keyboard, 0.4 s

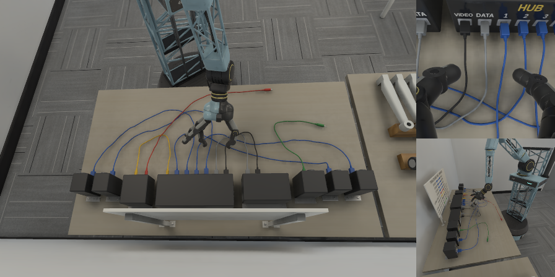R -28 883 343, -8 73 -67, -100 -3 8, 72, tips 0 -47 176, 30 124 157, 0 49 178, -30 125 157. Base. Camera 976, -7 92 38, 100 7 0

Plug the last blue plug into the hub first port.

> z80 thumb 0 -19 -3 middle 0 17 -2
